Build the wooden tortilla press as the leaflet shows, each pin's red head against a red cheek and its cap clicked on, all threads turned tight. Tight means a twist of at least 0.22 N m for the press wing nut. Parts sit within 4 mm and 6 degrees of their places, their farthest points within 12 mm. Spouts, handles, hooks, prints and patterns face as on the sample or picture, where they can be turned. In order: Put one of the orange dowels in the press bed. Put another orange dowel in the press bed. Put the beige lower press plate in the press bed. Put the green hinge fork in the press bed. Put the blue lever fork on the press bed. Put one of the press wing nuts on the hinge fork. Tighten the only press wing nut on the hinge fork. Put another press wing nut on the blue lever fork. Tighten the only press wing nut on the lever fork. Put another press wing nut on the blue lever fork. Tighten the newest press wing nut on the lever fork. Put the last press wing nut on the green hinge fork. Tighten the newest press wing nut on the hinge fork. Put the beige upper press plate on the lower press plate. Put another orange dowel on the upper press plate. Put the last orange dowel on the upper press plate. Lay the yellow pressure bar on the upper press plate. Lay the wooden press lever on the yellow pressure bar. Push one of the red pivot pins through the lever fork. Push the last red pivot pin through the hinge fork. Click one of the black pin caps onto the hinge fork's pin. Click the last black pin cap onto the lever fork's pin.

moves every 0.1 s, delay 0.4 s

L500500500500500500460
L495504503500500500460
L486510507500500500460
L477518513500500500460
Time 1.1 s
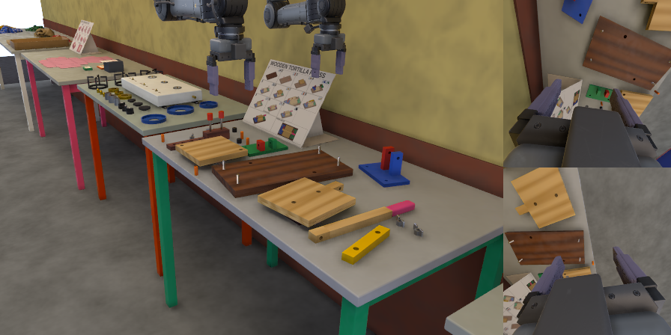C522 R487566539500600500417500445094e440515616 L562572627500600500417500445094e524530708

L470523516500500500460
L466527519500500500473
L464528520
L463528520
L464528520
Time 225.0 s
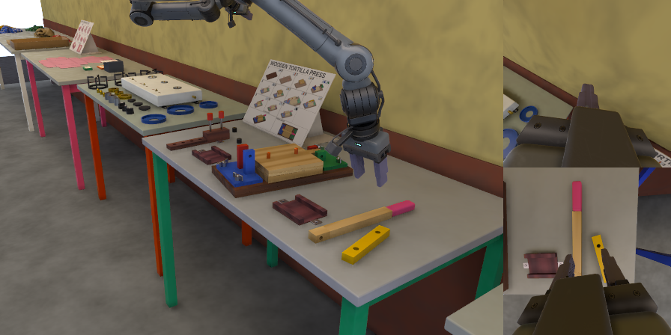C522 R570608494525594524567501426052e496496499 L497537779550542576583500445000e386529745

hold
hold
hold
hold
R500500500
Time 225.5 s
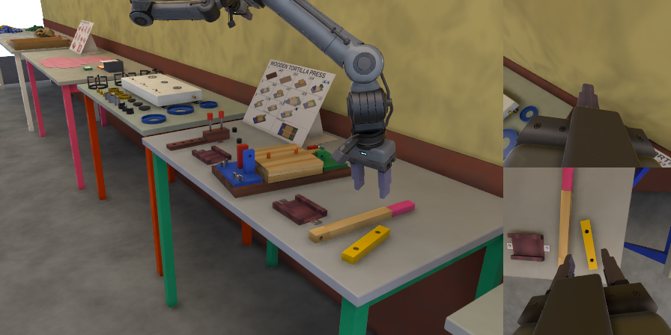C522 R568609482519596522573501432052e502498503 L497537779550542576583500445000e386529745

R499500499
hold
R500500500
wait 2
R500501500 L500501500
R500506500e501506500 L500506500e500506500
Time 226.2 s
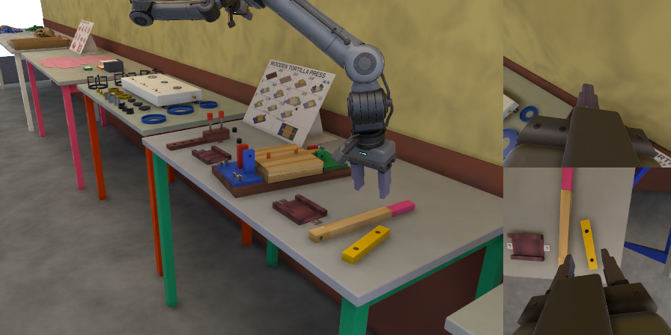C522 R568609482519596522573501432052e502498503 L497537779550542576583500445000e386529745

R500514500e500513500 L500513500e500514500
R500521500e501521501 L500520500e500520500
R500525500e502526503 L500525500e499522499
R500525500e502526503 L500526500e499522499
R500522500e501522501 L500523500e500521500
R501519500e500520500 L500519500e500520500
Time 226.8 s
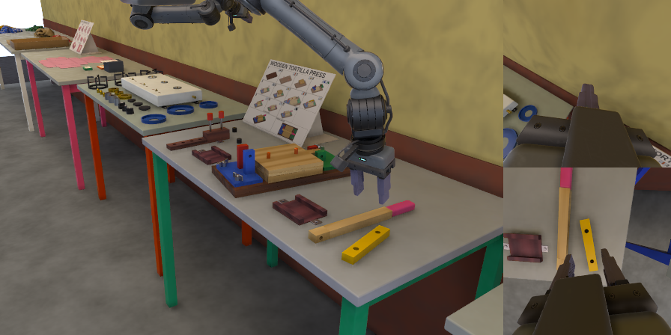C522 R567613482519596522573501432052e502502503 L497541779550542576583500445000e386532745

R501519499e500519500 L500518500e500520500
R500519500e500519499 L500519500e500520500
R500515500e498515497 L500515500e501518501
R500508500e498508496 L500508500e501512502
L500502500
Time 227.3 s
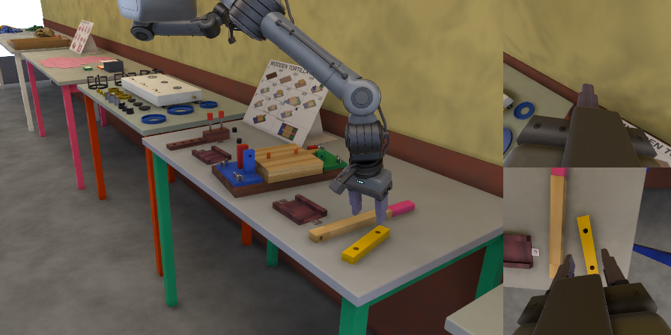C522 R568626482519596522573501432052e503515504 L497554779550542576583500445000e386544745

hold
hold
hold
R500509499
R500517499500500499500
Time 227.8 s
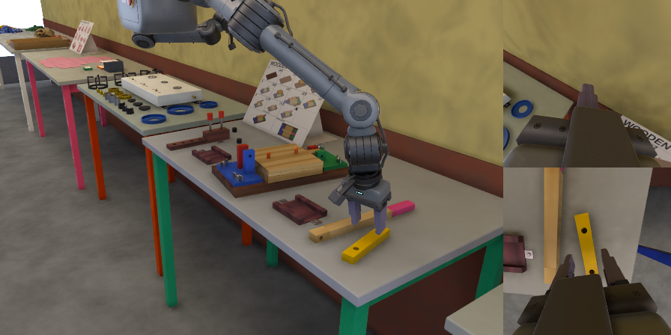C522 R568631482519596522573501432052e502521503 L497559779550542576583500445000e387551745

R500521502
R499522500
R500519500
R501515500
R501509500
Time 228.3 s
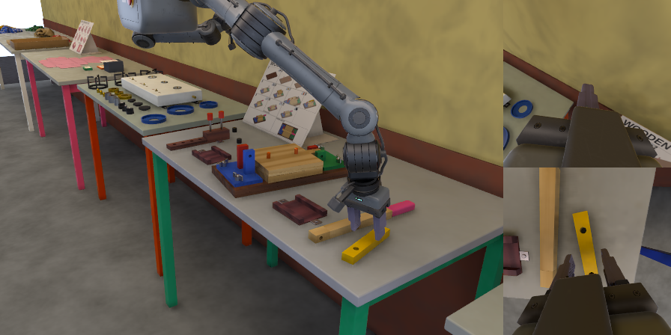C522 R567636482520596522573500432052e503525505 L497559779550542576583500445000e387551745

R501503500
hold
R500500499500499500460
R500500500500499500460
R500500501500500500460
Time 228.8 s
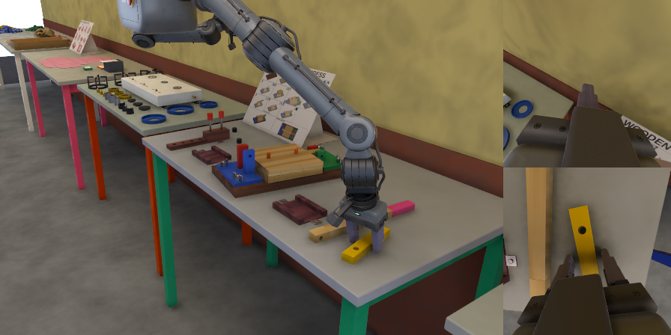C522 R568644483520596522573500432052e509534514 L497559780550542576583500445000e387551745

R499500500500500500460
R500500500500500500466
hold
hold
hold
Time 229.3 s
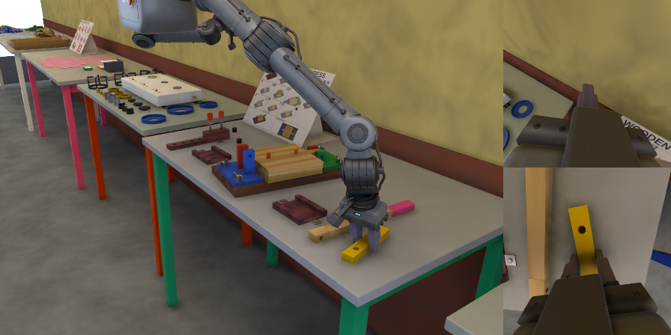C522 R568644482520596522574500432030e509534514 L497559779550542576583500445000e387551745

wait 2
R499489500
R499476499
R499467497
R500465500
R501464502501500500500e484476482
R501464501e485484487
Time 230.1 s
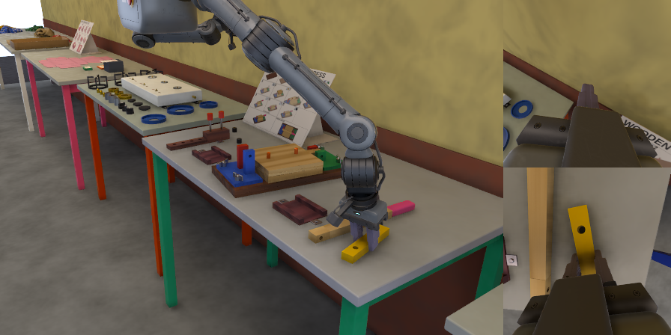C522 R567643483520596522574500432029e508532512 L497559780550542576583500445000e387551745

R500464500
R500466500
R500471500
R501478500
R501489500
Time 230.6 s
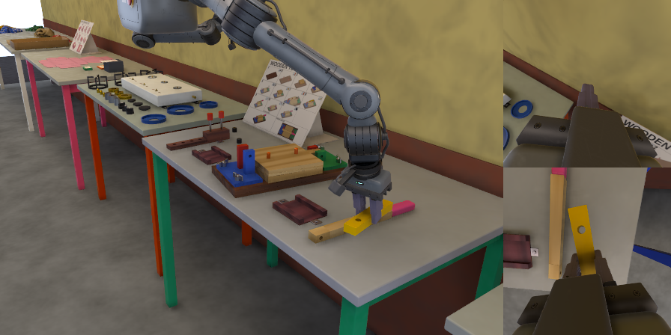C522 R567624482519596522574501432029e498519500 L497559779550542576583500445000e386551745

hold
R500500500500501501500
hold
R501500500500500500500
hold
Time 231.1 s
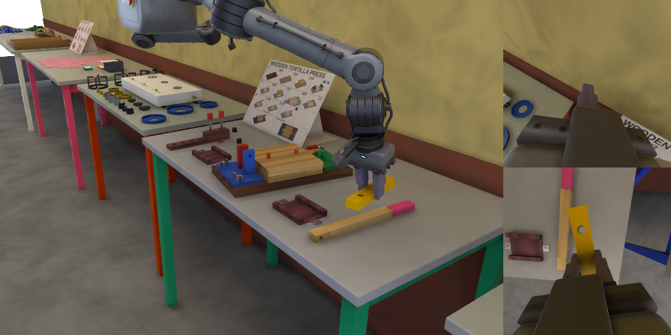C522 R567610482519596522574501432029e492514497 L497559779550542576583500445000e386551745

hold
R500498500 L500499500
R500493500e499494500 L500493500e500494500
R500486499e500486500 L500486500e500486500
R500479500e499481500 L500479500e500481500
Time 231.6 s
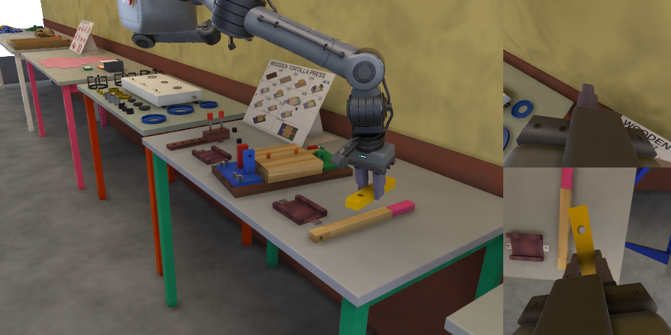C522 R567611482519596522573501432029e493514497 L497559779550542576583500445000e387551745

R500475500e498479499 L500475500e501479501
R499478500e499479499 L500478500e501479501
R500480500e500480500 L500480500e500480500
R500481500e500481500 L500481500e500480500
R500481500e500481500 L500481500e500480500
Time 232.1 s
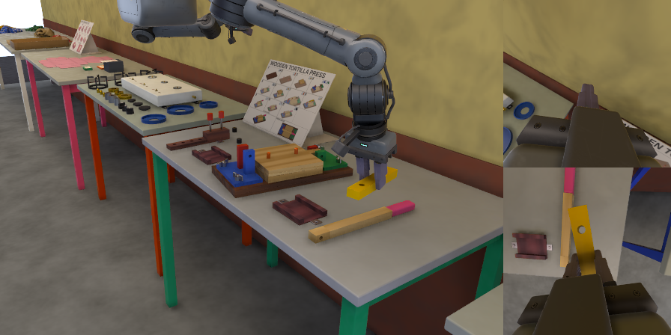C522 R567603482519596522573501432029e493509497 L497551779550542576583500445000e387546746

R500481500e500480500 L500481500e500480500
R500484500e501480501 L500484500e499481499
R500491500e502486501 L500491500e499487498
L500498500e500495499
hold
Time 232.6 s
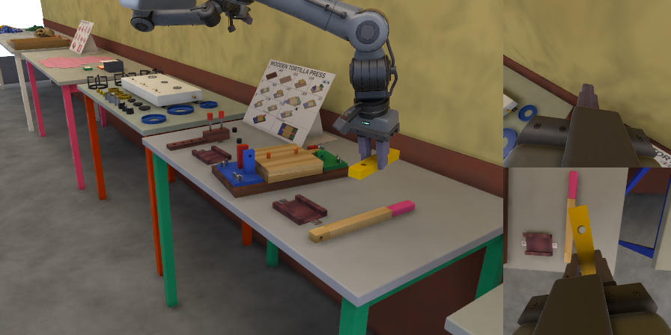C522 R567591482519596522573501432029e492497497 L497540779550542576583500445000e387535746

hold
hold
hold
B500500494
B500500480
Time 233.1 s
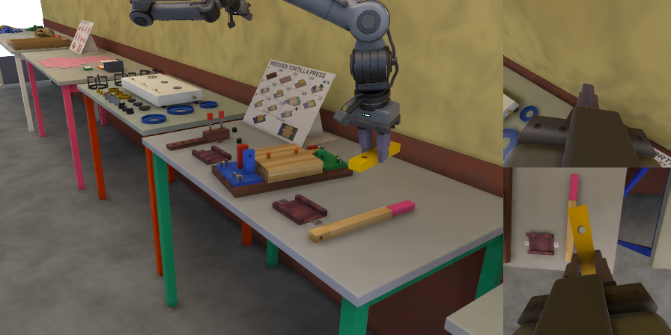C522 R567588482519596522573501432029e493491497 L497537779550542576583501445000e386529745

B500499463
B501498449
B501498441
B500498440
B500498446
B500499458
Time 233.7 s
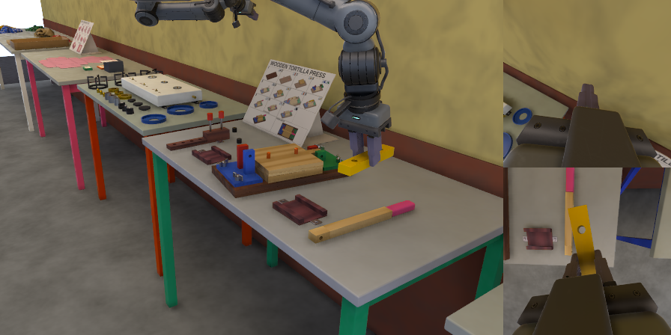C522 R559588474520596521569501428029e485491493 L506537775555542573580500440000e394529747

B500500475
hold
hold
hold
hold
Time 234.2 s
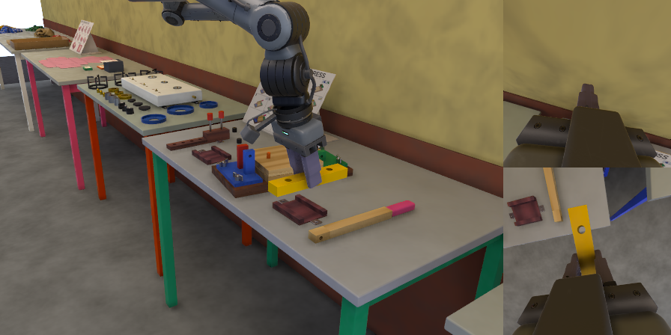C522 R525588449524596516553501415029e457492482 L537537754568542560566500425000e421529751

hold
hold
R500502513e488511502
R500504527500501500500e478518503
R500507539e474519504
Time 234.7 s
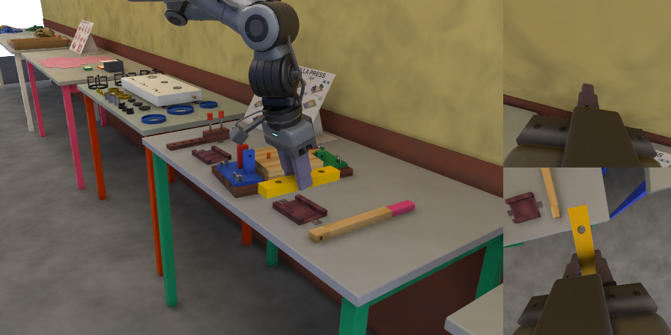C522 R523588448524596516551501414029e455491482 L538537752569542559565500424000e422529751

R500507546500501500500
R500507550
R500507552501501500500
R501507553
R501508553500501500500
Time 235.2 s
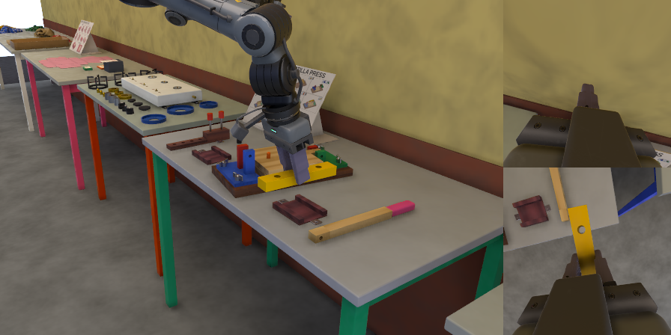C522 R523590461524596515550501414029e447498483 L538537752569542559565500424000e422529751

R501508553500502500500
R500508553e493511506
R500508553501501499500e498509505
R500508552
R500508552501501500500
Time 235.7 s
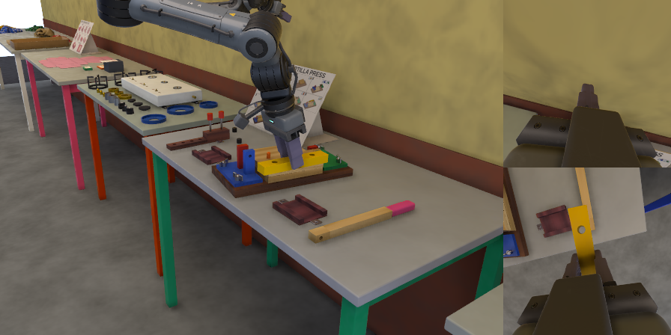C522 R523595490524596514548501412029e437506487 L538537752569542559565500424000e422529751

R501507552
R501507553500501500500
R500508553
R500508552500501500500
R501508552500502500500
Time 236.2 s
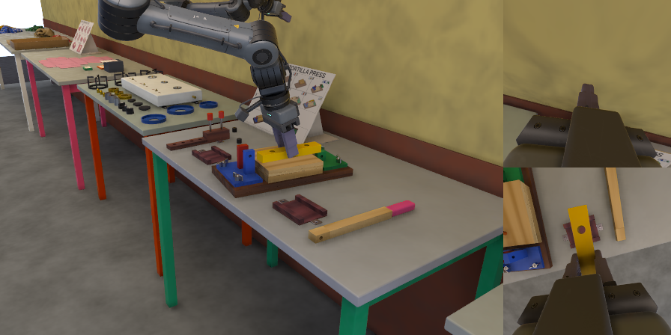C522 R523599520525596514546501411029e436513491 L538537752569542559565500424000e422529751

R501508553
R500507553501501500500
R500507552501501500500
R500508552500501500500
R500508553500501500500
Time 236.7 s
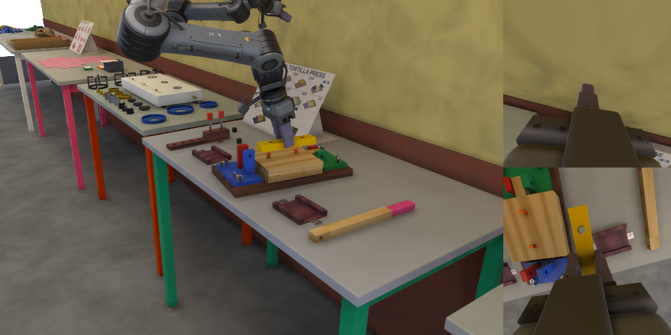C522 R523604549526596513543501410029e443524497 L538537752569542559565500424000e422529751

R500509552500501500500
R500515547500501500500
R500520539501501500500
R500523523
R500522508
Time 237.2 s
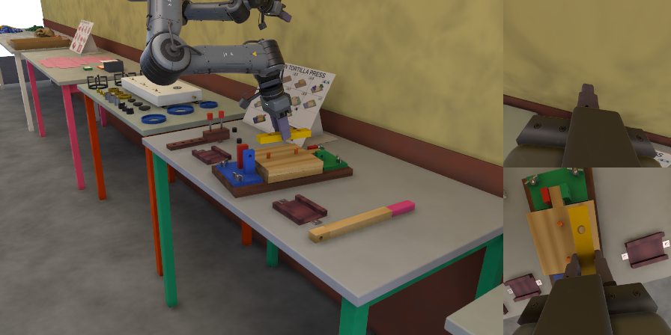C522 R523608579526596513542501409029e451541513 L538537752569542559565500424000e422529751

R500513500
R500504499
hold
hold
R502503499499500500500
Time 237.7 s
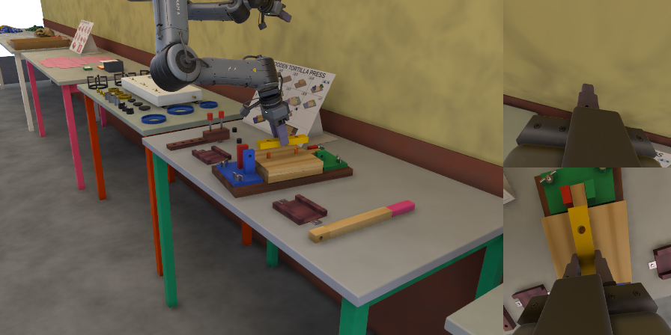C522 R523619593526596513540501409029e454547522 L538537752569542559565500424000e422529751

R503506500498501500500
R502506501
R500505501
R500504499
R500505499
R500506500
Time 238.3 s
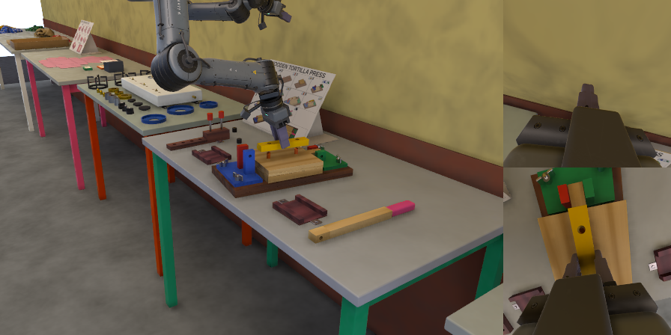C522 R524621593526596512540500408029e455547522 L538537752569542559565500424000e422529750

R499507500
hold
hold
R499503500
R499498500
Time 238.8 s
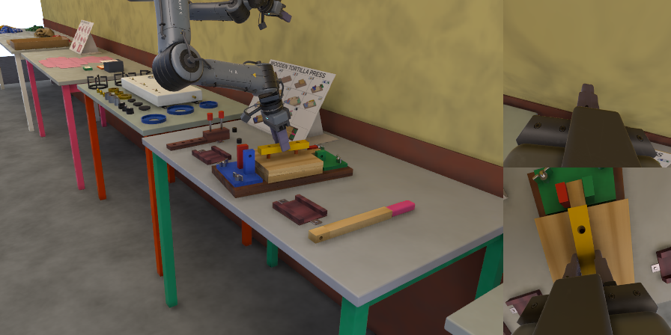C522 R525623593526596512540500408029e456547522 L538537752569542559565500424000e422529750

R499494500
R500492500
R500495500
hold
hold
R500501500500499500500
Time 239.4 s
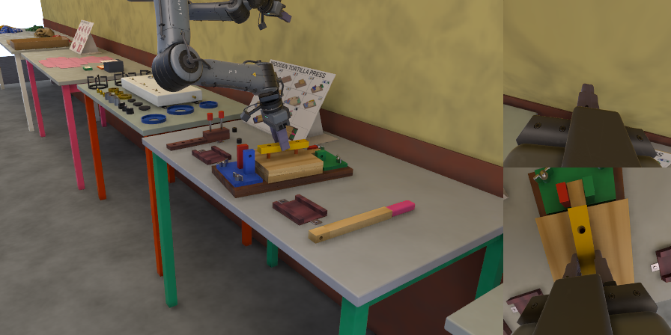C522 R524622593526596511540500408029e456547522 L538537752569542559565500424000e422529750

R500502501
R500503501
R500504500
R500504500
R500504500
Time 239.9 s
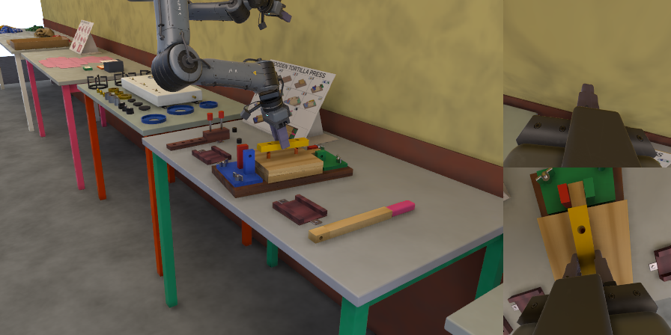C522 R524621593526596512541500409029e455547523 L538537752569542559565500424000e422529751

R500506500
R500507499
R500507499
hold
hold
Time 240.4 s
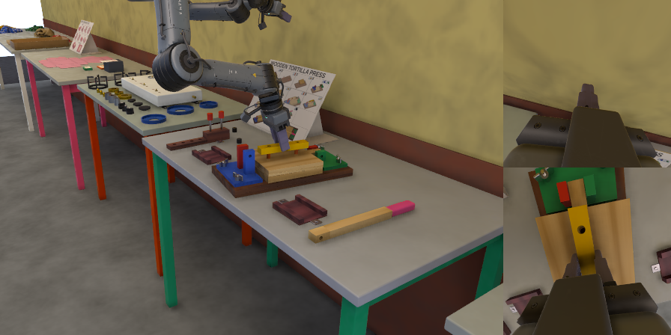C522 R524623594526596512541500409029e456547522 L538537752569542559565500424000e422529751

hold
R500503499
R500498499
R500494499
R500492500
R500495500
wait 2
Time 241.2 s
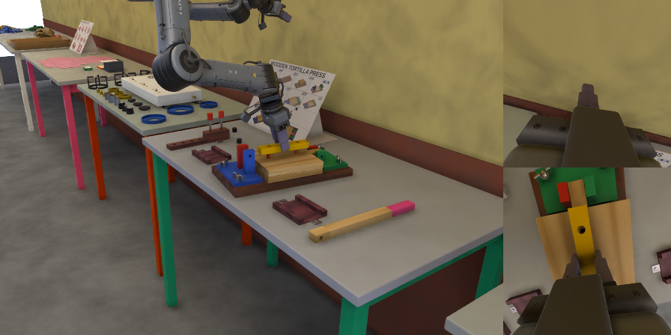C522 R524623593526596512541500409029e456547522 L538537752569542559565500424000e422529750

R499501500
R499502500
R499503500
R500504500
R501504500
R500505500
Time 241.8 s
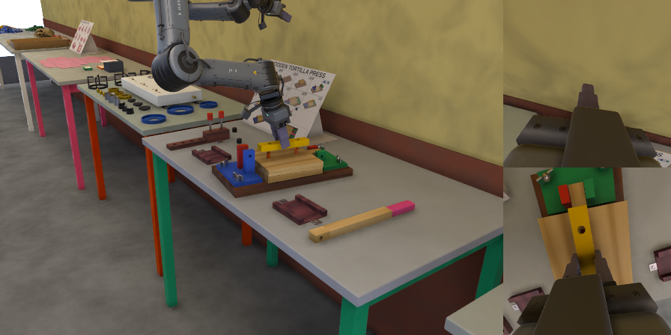C522 R524621593526596512541500409029e455547523 L538537752569542559565500424000e422529751

R500506500
R500507499
R499507499500500500500
hold
hold
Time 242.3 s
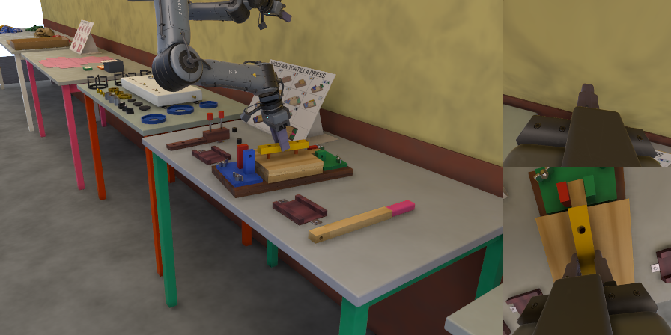C522 R524623593526596512541500409029e456547523 L538537752569542559565500424000e422529751

R499503499e504499497
R499498499
R500494499
R500492500
R501495500
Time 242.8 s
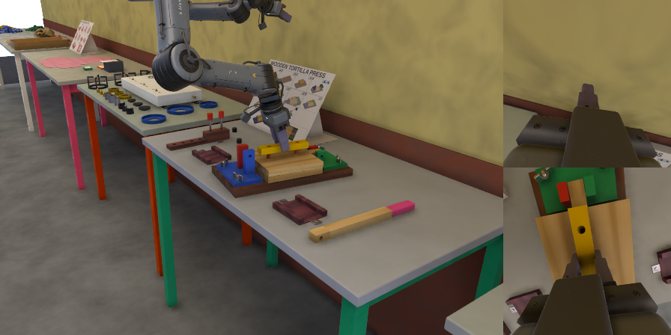C522 R524623594526596512541500409029e456547522 L538537752569542559565500424000e422529750

R500498500
hold
hold
R500501501
R500503501
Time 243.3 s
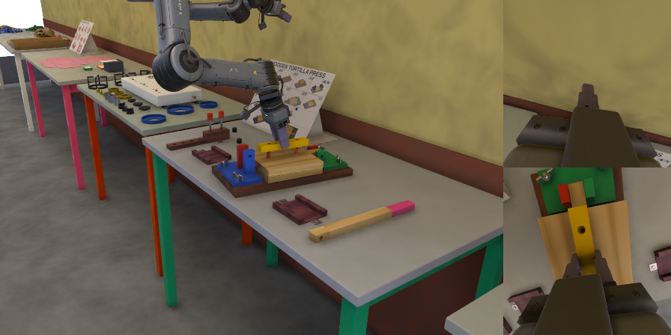C522 R524621593526596512541500409029e456547522 L538537752569542559565500424000e422529751

R500504501
R500504500
R500504500
R501504500
R501505500
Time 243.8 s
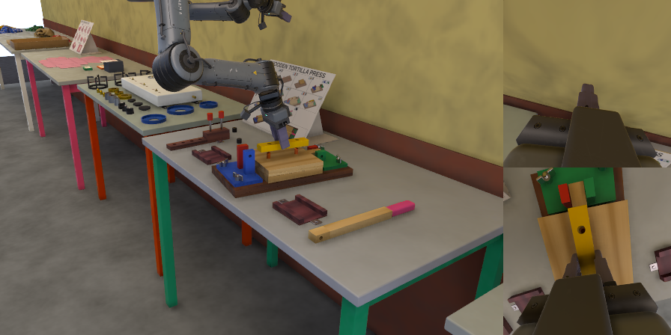C522 R524622593526596512541500409029e456547522 L538537752569542559565500424000e422529751

R500507499
R499508499
hold
hold
R499503499
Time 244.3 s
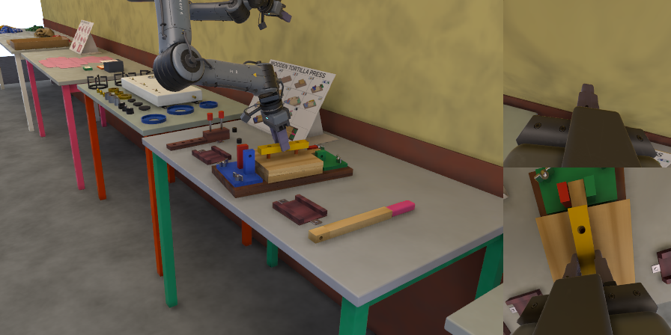C522 R524623594526596512541500409029e457547522 L538537752569542559565500424000e422529751

R499498499
R499494499
R500492500
hold
hold
hold
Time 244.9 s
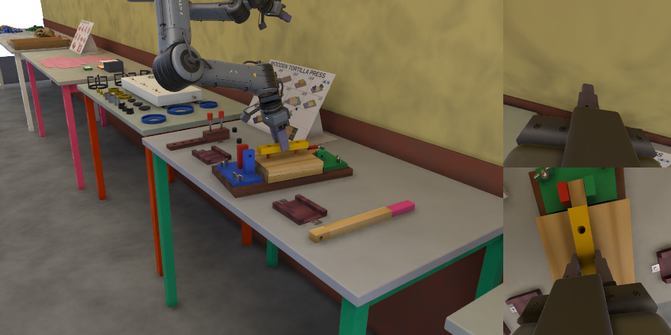C522 R524623593526596512541500409029e456547522 L538537752569542559565500424000e422529751

hold
R500500499500501500500
R499501499
R499502499
R499504499
R499505500
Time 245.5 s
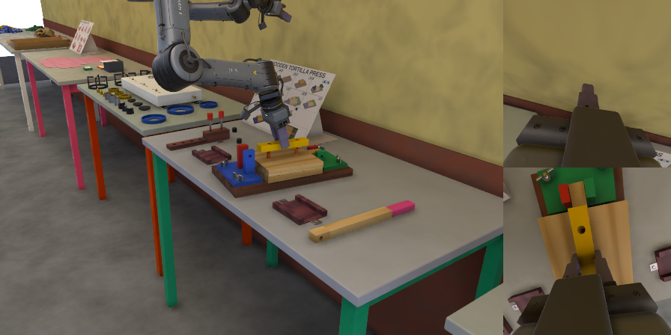C522 R524621593526596512540500409029e456547522 L538537752569542559565500424000e422529751

R500505500
R500505500
R500506500
R500505500
hold
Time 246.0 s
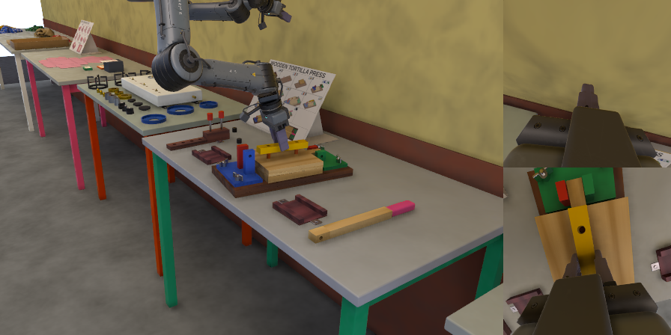C522 R524623593526596512540500408029e456547522 L538537752569542559565500424000e422529751

hold
R499506500
R499510500
R499512500
R499512500
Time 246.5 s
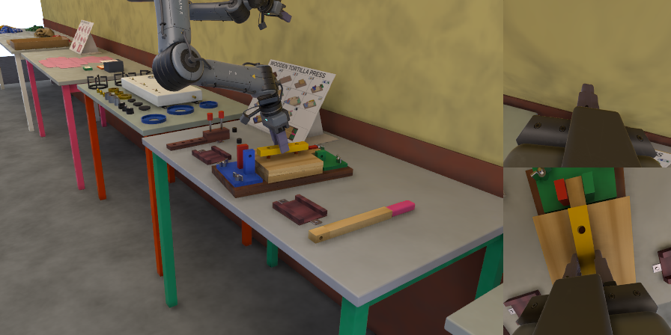C522 R524625593526596512540500408029e456547521 L538537752569542559565500424000e422529751

R499512500
R499510500
R499508500
hold
hold
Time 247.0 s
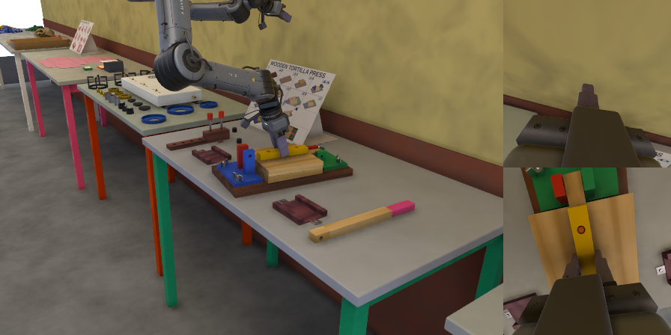C522 R524628593527596512540500408030e457547521 L538537752569542559565500424000e422529751

R500504500
R500500500500500501517
hold
hold
hold
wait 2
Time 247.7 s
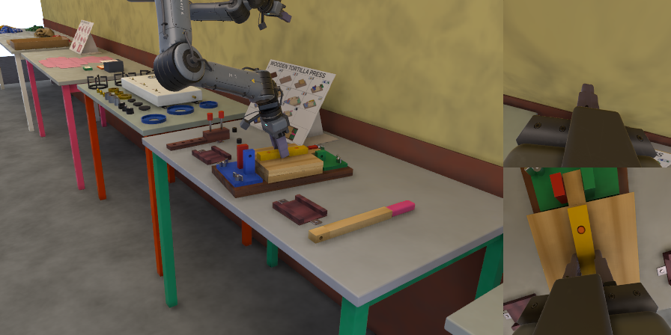C522 R524629593527596512540500408029e457547521 L538537752569542559565500424000e422529751

R500498500
R500488500
R500476500
R501466499
R502463494500500500506e493504507
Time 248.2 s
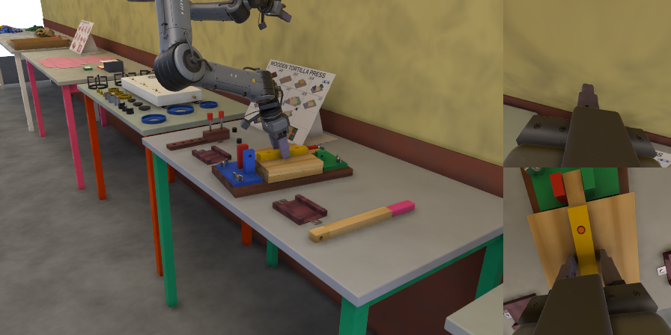C522 R524629593526596512540500408046e457547522 L538537752569542559565500424000e422529751

R508474476500499500500e497499498
R515487459e501491486
R518496450500498501500e503485478
R518499450
R518500450500498500500
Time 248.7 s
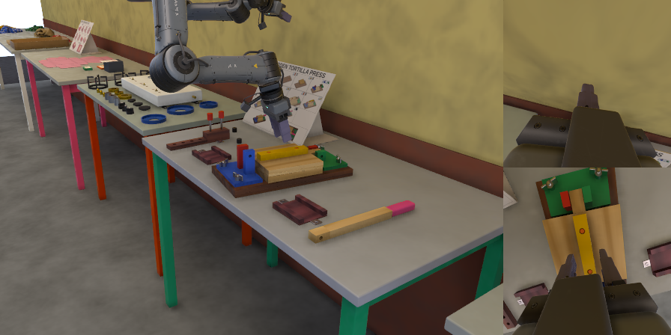C522 R525613591527596512540501408046e454548523 L538537752569542559564500424000e422529751

R518501450
R519500449500498500500
R519500450500498500500
R519500450500498500500
R518500450500498500500
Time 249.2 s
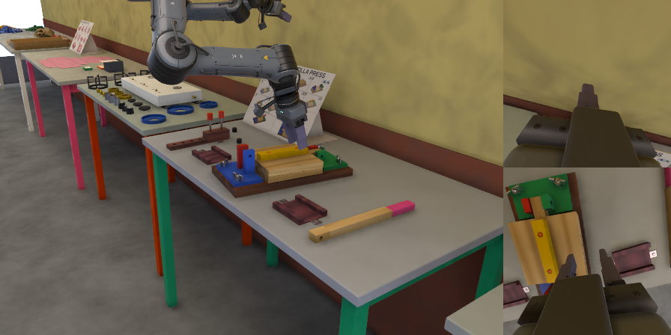C522 R535611564525596513543501410047e455540512 L538537752569542559564500424000e422529750

R518500450
R518500450499498500500
R518501450
R519503451500498500500
R517511455
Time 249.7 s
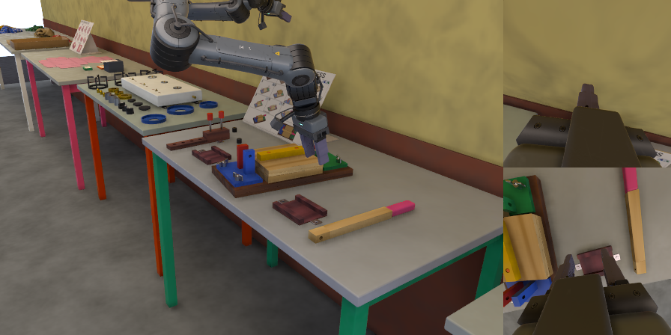C522 R545611535525596515547501412052e458530502 L538537752569542559564500424000e422529750

R514520461500499499500
R509531473
R505538484
R502535493
R501526498
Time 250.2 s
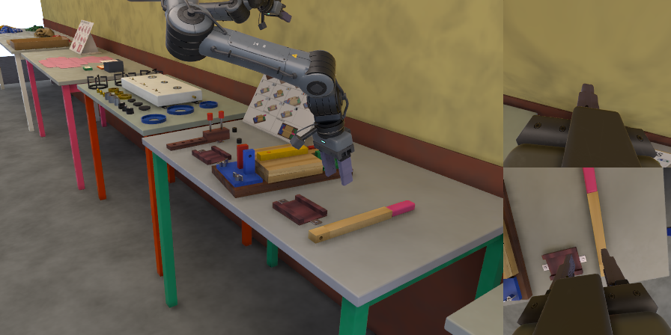C522 R555615509524596516550501413052e467525499 L538537752569542559565500424000e422529750

R500515500
hold
hold
hold
hold
